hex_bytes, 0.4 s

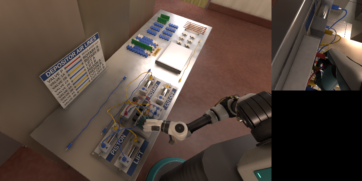R 86 783 374, -46 40 79, -88 -8 -47, 0, tips 11 37 105, 18 58 109, 7 45 63, -10 43 55, -22 42 51. Base. Camera 1688, 6 81 58, 100 -7 0

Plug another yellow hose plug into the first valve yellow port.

7B38257E682A7FB79AFFF800800800800800800800800800800800800800800800800800800
